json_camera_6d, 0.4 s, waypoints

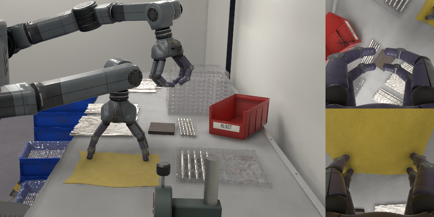R -142 143 1457, -3 97 25, -100 -3 0, 151, tips 22 -88 176, 22 88 176, -22 88 176, -22 -88 175. L 42 -78 1637, 21 96 21, -86 28 -42, 17, tips 22 18 156, 22 -18 156, -22 -18 156, -22 18 156. Camera 521, 3 -97 -25
{"right": {"position": [-0.142, 0.143, 1.457], "rotation": [-0.005, 0.250, -0.968, -0.999, -0.034, -0.004], "gripper": 0.151, "thumb": [0.022, -0.088, 0.176], "index": [0.022, 0.088, 0.176], "middle": [-0.022, 0.088, 0.176], "ring": [-0.022, -0.088, 0.175]}, "left": {"position": [0.042, -0.078, 1.637], "rotation": [0.463, 0.092, -0.882, -0.862, 0.277, -0.424], "gripper": 0.017, "thumb": [0.022, 0.018, 0.156], "index": [0.022, -0.018, 0.156], "middle": [-0.022, -0.018, 0.156], "ring": [-0.022, 0.018, 0.156]}}

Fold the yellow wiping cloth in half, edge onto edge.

{"right": {"position": [-0.142, 0.146, 1.458], "rotation": [-0.004, 0.250, -0.968, -0.999, -0.033, -0.005], "gripper": 0.151, "thumb": [0.022, -0.087, 0.176], "index": [0.022, 0.086, 0.176], "middle": [-0.022, 0.086, 0.176], "ring": [-0.022, -0.086, 0.176]}, "left": {"position": [-0.034, -0.083, 1.598], "rotation": [0.288, 0.232, -0.929, -0.958, 0.060, -0.282], "gripper": 0.017, "thumb": [0.022, 0.018, 0.156], "index": [0.022, -0.018, 0.156], "middle": [-0.022, -0.018, 0.156], "ring": [-0.022, 0.018, 0.156]}}
